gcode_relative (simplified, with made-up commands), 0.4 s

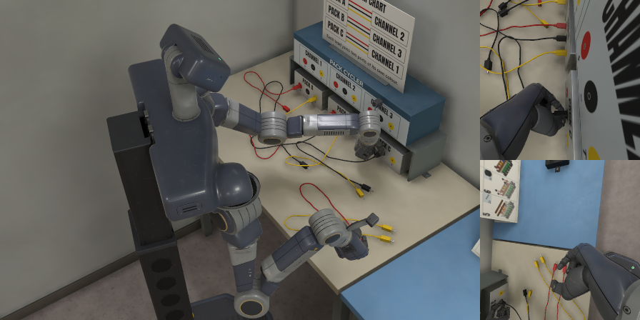R 422 -210 1028, 52 73 -43, 18 -59 -78, 13, tips 16 27 124, 15 67 125, 7 43 74, -10 40 66, -22 39 59. L 685 182 899, 66 -11 -75, 48 -71 52, 0, tips 12 -38 123, 16 -60 126, 7 -45 62, -10 -43 56, -22 -42 51. Base. Camera -100 -1095 2266, 16 71 -69, 96 -28 -6

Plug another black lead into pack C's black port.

T1 G91 G1 X0.4 Y0.0 Z-0.2 A0.0 B0.0 C0.0 S13.1
T2 G91 G1 X1.7 Y2.6 Z3.1
